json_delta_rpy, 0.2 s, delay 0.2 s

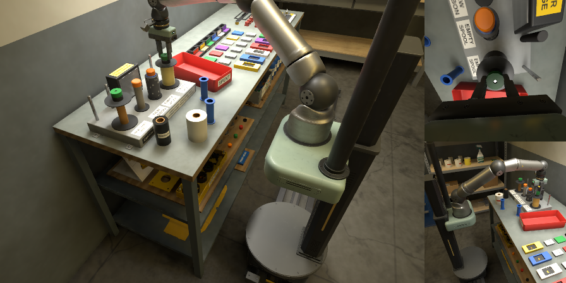R 685 -112 1043, 0 0 -100, 100 -7 0, 36. Base. Camera 21 812 1546, 32 -67 -67, -91 -42 -1

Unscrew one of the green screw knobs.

{"arm": {"rotation": {"roll": 0.0, "pitch": 0.0, "yaw": 22.3}, "grip": 0.24}}
